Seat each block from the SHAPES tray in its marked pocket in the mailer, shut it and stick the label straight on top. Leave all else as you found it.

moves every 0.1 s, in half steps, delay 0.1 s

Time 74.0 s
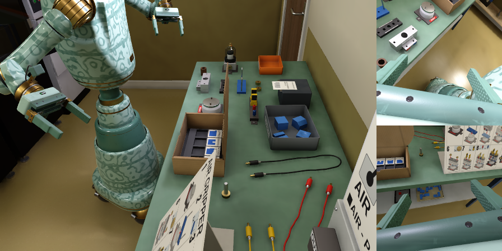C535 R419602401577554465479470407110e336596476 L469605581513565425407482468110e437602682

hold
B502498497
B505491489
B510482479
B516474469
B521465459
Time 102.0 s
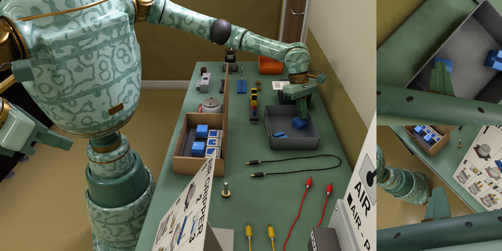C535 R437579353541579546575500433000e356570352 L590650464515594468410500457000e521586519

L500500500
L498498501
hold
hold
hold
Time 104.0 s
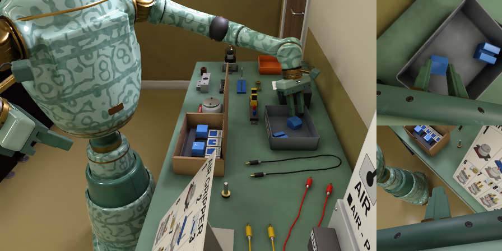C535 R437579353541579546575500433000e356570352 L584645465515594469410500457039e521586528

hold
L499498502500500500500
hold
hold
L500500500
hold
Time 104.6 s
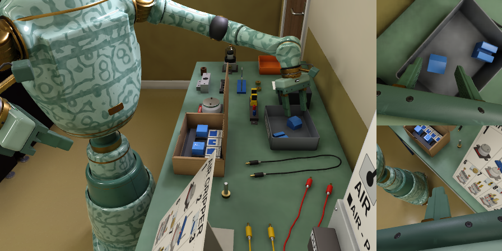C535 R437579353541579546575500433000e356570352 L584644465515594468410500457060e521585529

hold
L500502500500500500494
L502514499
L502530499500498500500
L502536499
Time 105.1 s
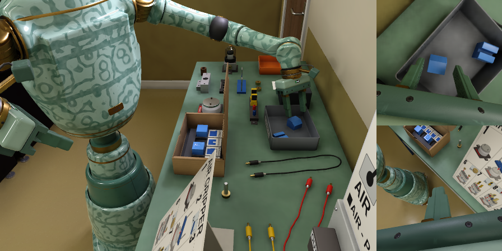C535 R437579353541579546575500433000e356570352 L584646465515594468410500457054e521586528

L500534500
L500530500
L498526501
L498516501
hold
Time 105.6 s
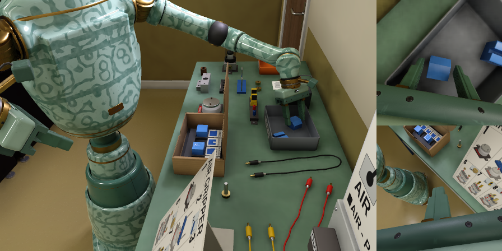C535 R437579353541579546575500433000e356570352 L584655465515594468410500456054e519589525

hold
L500498500500500500475
hold
hold
hold
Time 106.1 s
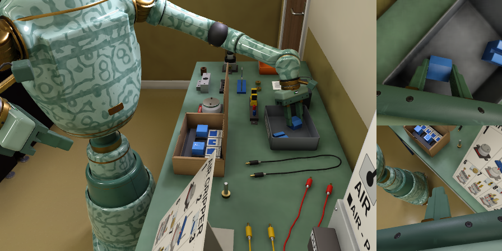C535 R437579353541579546575500433000e356570352 L584656465515594468410500456037e519590525

L501494502
L501464502500500500490
L498430501
L496406501
L489398504500502500500
L468404510500506500500
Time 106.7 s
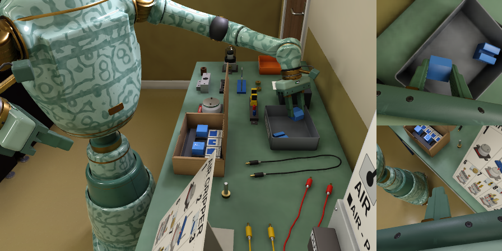C535 R437579353541579546575500433000e356570352 L584643465516594468410500456037e521584529

L442416516501508502500
L422426520501510502500
L412434521501512502500
L410440521501514502500
L410440521499514502500
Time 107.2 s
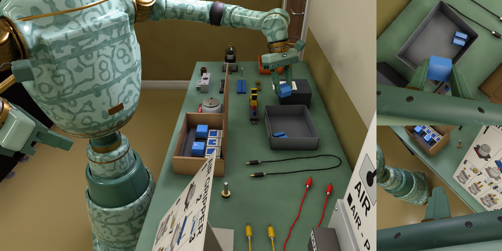C535 R437579353541579546575500434000e356570352 L569621468514593468407501463037e520574545

L411438523499512502500
L408440522501512504500
L406442521501514504500
L405448517501514502500
L400456514501514502500
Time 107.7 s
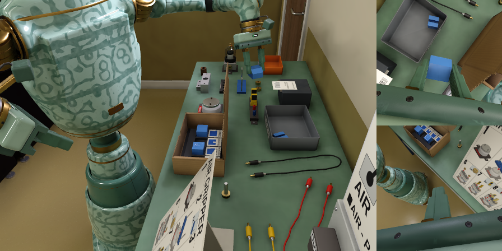C535 R437579353541579546575500434000e356570352 L545605474510594466404501474037e515565559

L397466511501514502500
L393482499501514502500
L395500486501514502500
L409518461499514502500
L424534442499516502500
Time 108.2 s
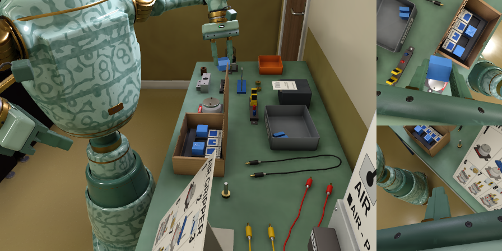C535 R437579353541579546575500433000e356570352 L518599474506594466401501486037e512560564

L442546426501514502500
L458550417500514500500
L467554412498514501500
L470554411498512501500
L473554412498512499500
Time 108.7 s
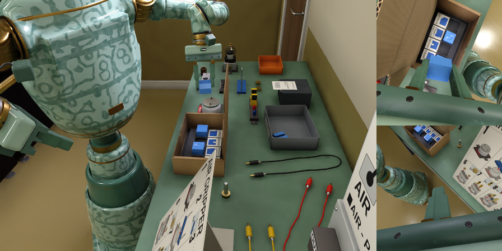C535 R437579353541579546575500433000e356570352 L504611454500594465400500499037e521576541

L475556411499512498500
L475556411499512498500
L475554413498512501500
L478560423498510501500e477546432
L484564440498508499500
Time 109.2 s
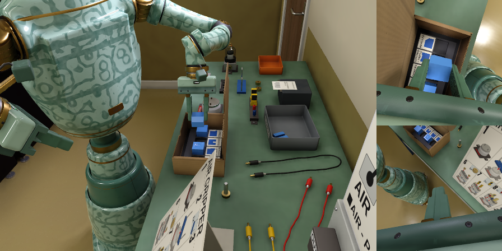C535 R437579353541579546575500433000e356570352 L497626431496594466401500510037e520588517

L490570461
L497570482498502501500
L499566496
L500558500
L501534502
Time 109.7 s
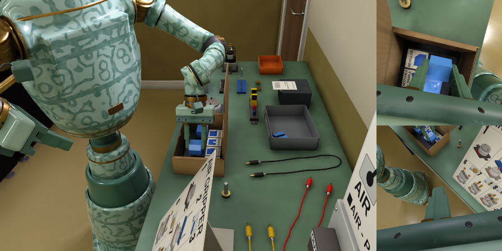C535 R437579353541579546575500433000e356570352 L494645421495594466401499514037e514598510

L501512502
hold
hold
L501502502
L501506502
L501510502
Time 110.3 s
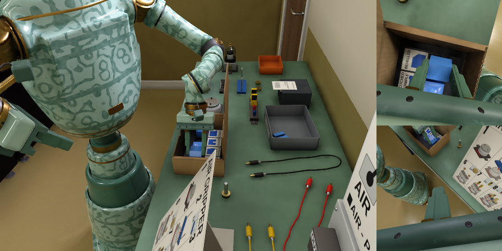C535 R437579353541579546575500433000e356570352 L495649422495594465401500514037e513600511

L501510502
L501510502
L500510500
L500510500
L500508500
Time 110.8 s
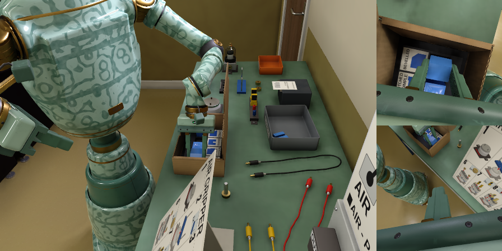C535 R437579353541579546575500433000e356570352 L495652422495594465401500514037e512601511

L498508501
L499508502
L501510502
L500508500
hold
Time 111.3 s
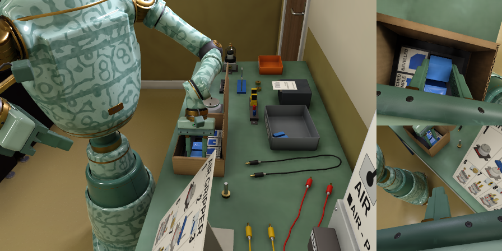C535 R437579353541579546575500433000e356570352 L495655422495594465401500514037e511602512

hold
L500500500500500500517
hold
hold
hold
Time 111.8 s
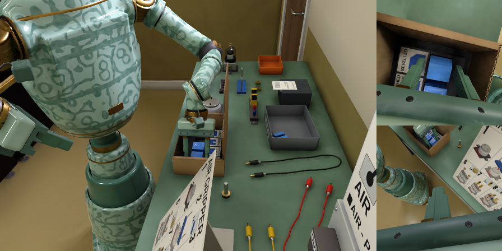C535 R437579353541579546575500433000e356570352 L495655422495594465401500514054e511603511

L500496500
L501468502
L501434502
L502410499
L504400493500498500496
L516404472500496500500
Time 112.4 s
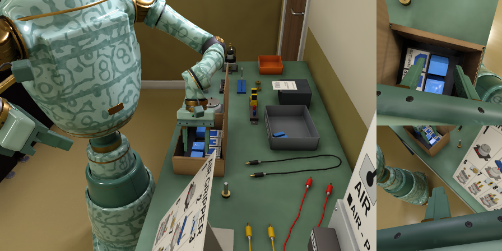C535 R437579353541579546575500433000e356570352 L495644422495594465401500514054e515597511

L531416451500494500494
L543426435502490499500
L547432427502488499495
L549438428500488500500e503448434
L557440432500488500491e501446441
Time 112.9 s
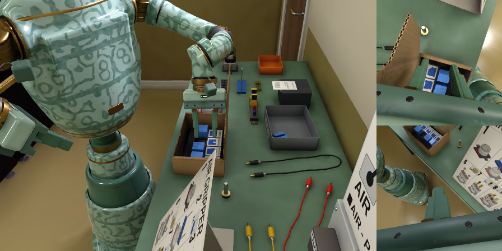C535 R437579353541579546575500433000e356570352 L504622408498594466400500507039e519585496

L573448452500486500500
L587466477498482499494
L593492515498482499500
L588514548499484498494
L579530566500486500500
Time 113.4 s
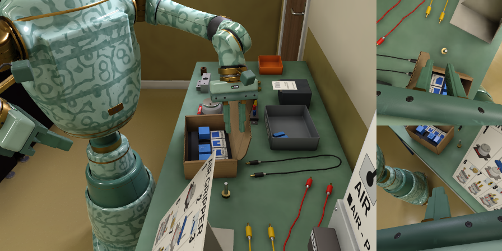C535 R437579353541579546575500433000e356570352 L524612399502594465400500492024e520575489

L573538574500488500495
L567540576500488500500
L568540577500488500496
L569538575500488500500
L569538575500490500500e499520557
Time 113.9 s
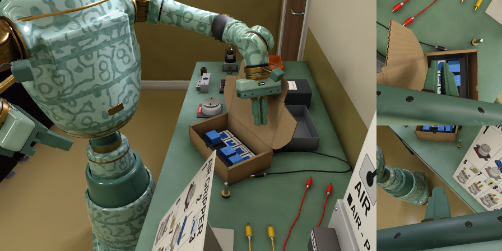C535 R437579353541579546575500433000e356570352 L544621419507594466402500481007e524578507

L569540575500488500500
L567542574500488500492
L555548563498490501500
L542556548498492501500
L523560528
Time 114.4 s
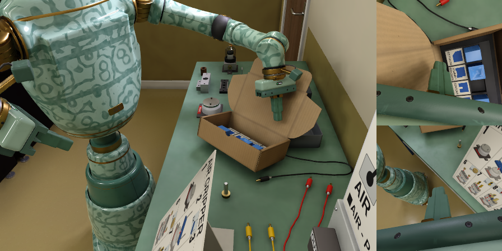C535 R437579353541579546575500433000e356570352 L561632438510594467404500471000e523583520

L510560514
L503558503
L498556501
L496550499
L495538497
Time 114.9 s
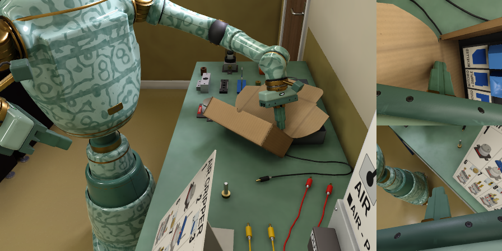C535 R437579353541579546575500434000e356570352 L565644442512593466405501469000e521588521

hold
hold
hold
hold
hold
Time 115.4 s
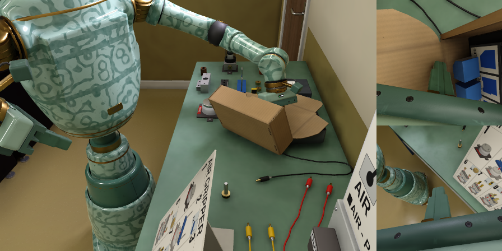C535 R436579353541579546575500433000e356570352 L565645442512593466405501469000e520588521

hold
L498526501
L499516502
L501506502
L501498502
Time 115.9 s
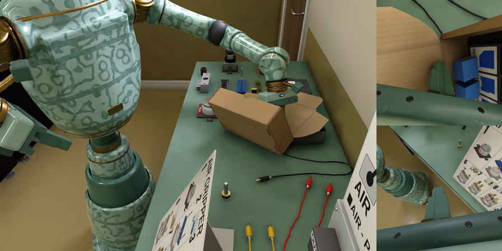C535 R437579353541579546575500433000e356570352 L565644442512593466405501469000e521588521

L503488503
L506476506
L508458512500500500500
L510444520
L512438526501496502500
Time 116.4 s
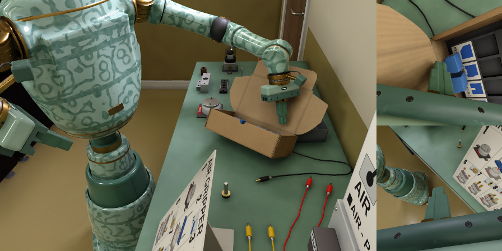C535 R437579353541579546575500433000e356570352 L567638444511594467405500469000e522585523

L509434531501490504510
L504440534502480508507
L499450538504470511505
L497462537506466513500
L494470533507464515500
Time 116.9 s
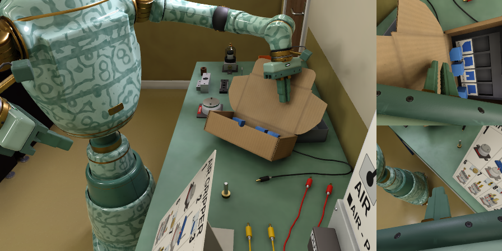C535 R437579353541579546575500433000e356570352 L568623453511595470412495453007e524577529

L492476530505464515500
L490480528504464513505
L490480528506464513500
L490482528506464513500
L490482528506464513500
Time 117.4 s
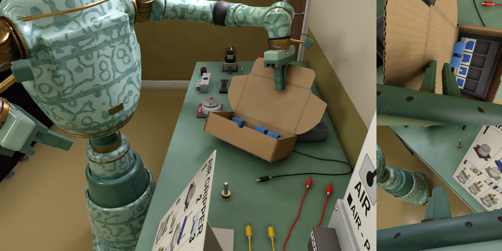C535 R437579353541579546575500433000e356570352 L566617461507597478434488426012e524573533

L490482528505464515505
L487484527505464515500
L485486527506464513504
L485486526506466513500
L485486526504464513500
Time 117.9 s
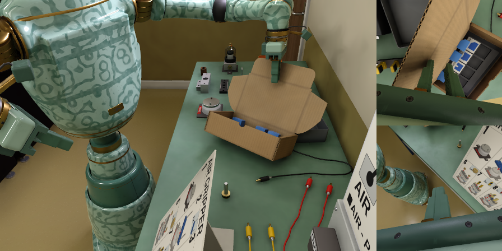C535 R437579353541579546575500433000e356570352 L563612468502599484464485408021e524570537

L485488526504464513500
L483490526505464515506
L480490523507464515500e497502509
L480492523506464513503
L480492523504464513500
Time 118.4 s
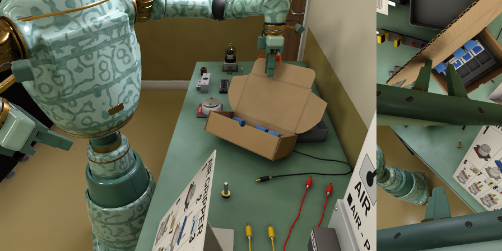C535 R437579353541579546575500433000e356570352 L558609474494599487498487401030e523569540

L478492524504464513504
L475494522505466515500
L477496522507466515503
L477496522506464513500
L475496522504464513503
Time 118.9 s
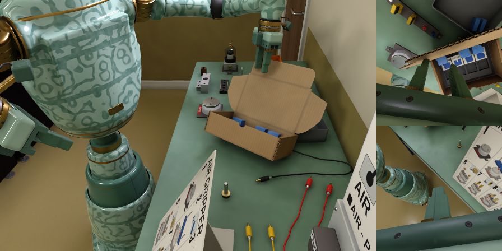C535 R437579353541579546575500433000e356570352 L552608480486598488532493405037e522569545

L475496522505464515500
L479496519504468513500
L487496512502480508500
hold
hold
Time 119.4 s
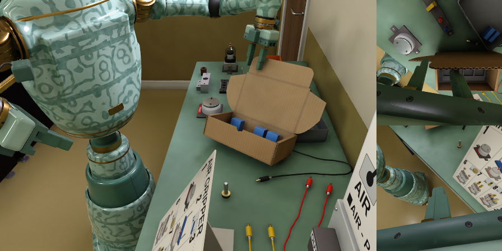C535 R437579353541579546575500433000e356570352 L547607484480597486556500417040e519569550

hold
L498498499502500499500
L494496495503500497500
L490492488506500494500
L486490483508500493500
L483488480510500493500
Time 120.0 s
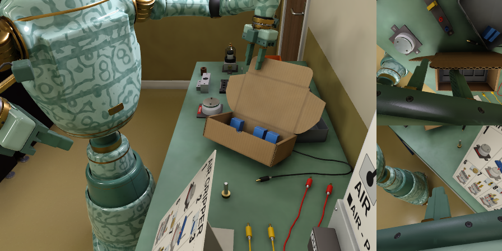C535 R437579353541579546575500433000e356570352 L546606482483598490556501417040e520569549

L481488479512500490500
L478488475513500488500
L475486474515500487500
L475486472515500489500e515476466
L475490472515500489500e515468466
